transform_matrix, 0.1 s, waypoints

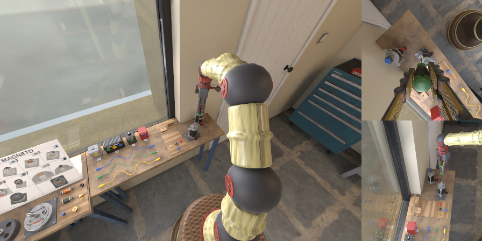R 662 -116 298, -1 0 -100, -92 39 1, 31. Camera 54 171 952, 63 -16 -76, -24 -97 0
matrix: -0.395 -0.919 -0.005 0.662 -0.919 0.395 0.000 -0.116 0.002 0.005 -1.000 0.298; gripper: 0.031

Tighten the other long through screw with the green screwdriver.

matrix: 0.102 -0.995 -0.007 0.662 -0.995 -0.102 -0.003 -0.117 0.002 0.007 -1.000 0.297; gripper: 0.018
